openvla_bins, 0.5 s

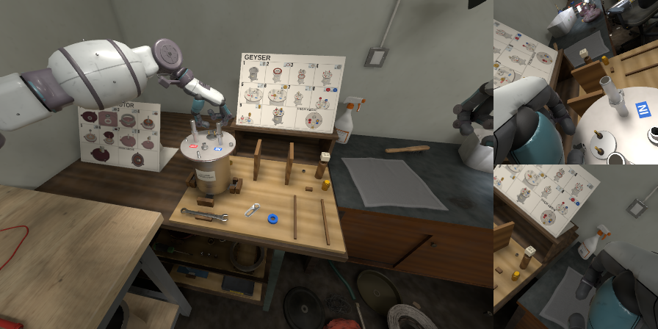R 472 -50 384, -1 77 64, -1 -64 77, 11, tips 24 36 133, 26 80 136, 9 54 93. L -122 -139 685, -1 76 64, -98 12 -15, 12, tips 24 -35 134, 26 -81 135, 9 -54 92. Base. Head 11 40. Camera 578, 0 -77 -64

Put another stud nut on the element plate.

128 128 128 128 128 128 24 128 128 128 128 128 128 128 128 128 129 134 132 128 128 128 27 128 128 128 128 128 128 128 128 128 128 128 128 128 128
